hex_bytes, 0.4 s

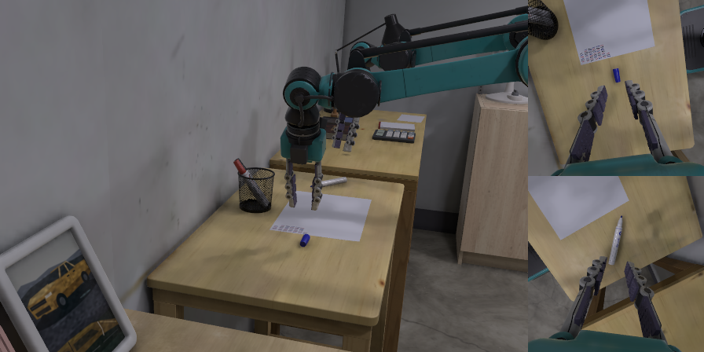R 241 418 1647, -18 98 -12, -57 0 82, 35. L 99 422 1175, 8 96 28, 96 0 -28, 35. Camera 539, 1 30 95, 100 -3 0

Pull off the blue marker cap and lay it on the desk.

done
